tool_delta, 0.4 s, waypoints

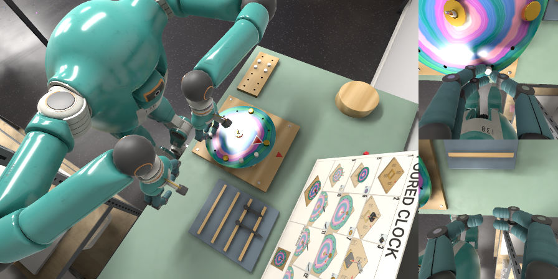R -166 621 158, 1 100 1, -46 1 -89, 15, tips 0 -17 129, 12 15 130, -12 16 130. L -69 684 344, 1 100 0, -54 0 -84, 2, tips 0 11 145, 12 -11 147, -12 -5 145. Base. Camera 1594, -9 90 42, 100 10 0

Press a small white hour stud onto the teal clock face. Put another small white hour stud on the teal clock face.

R500500500500500500501t500500501i500500500m500500500 L500500502500500500508t500505500i500496500m500495500
